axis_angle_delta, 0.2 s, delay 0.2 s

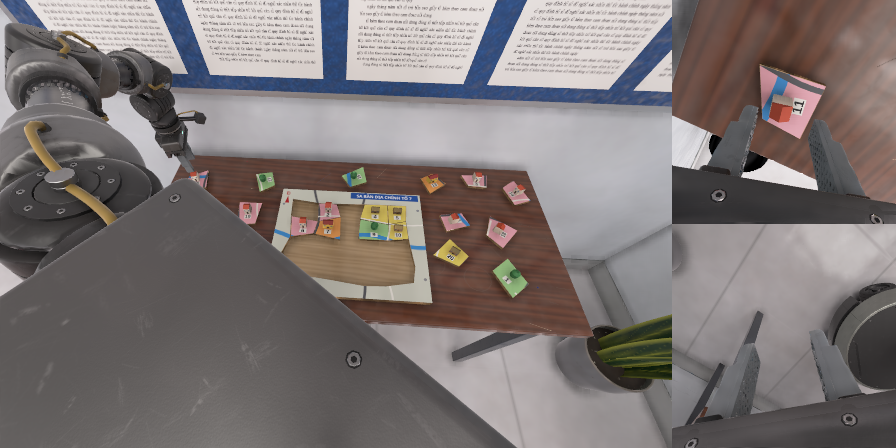R 400 -498 882, 1 0 -100, -100 6 -1, 44. L 294 794 846, 0 1 -100, -60 -80 -1, 44. Base. Head 40 57. Camera 103 45 1471, 41 35 -84, 64 -77 0

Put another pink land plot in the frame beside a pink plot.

right position: 0.0 0.0 0.0
left position: -0.6 0.6 -3.4; rotation: -0.96 0.28 0.08 0.9
base: 0.0 0.0 0.0
